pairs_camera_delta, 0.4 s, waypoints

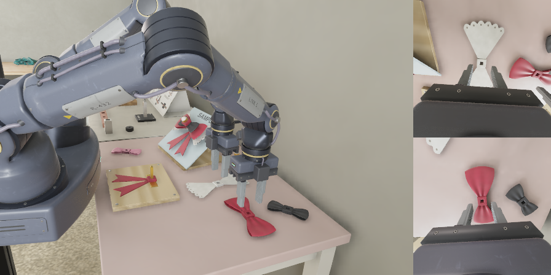R 110 158 755, -5 93 36, 92 -10 37, 42. L 40 98 900, -4 93 35, 53 32 -79, 42. Base. Camera 467, 5 -93 -36

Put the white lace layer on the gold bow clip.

L: position x=-3 y=+38 z=+15 | base forward=+0 left=+0 turn_left=+0.0
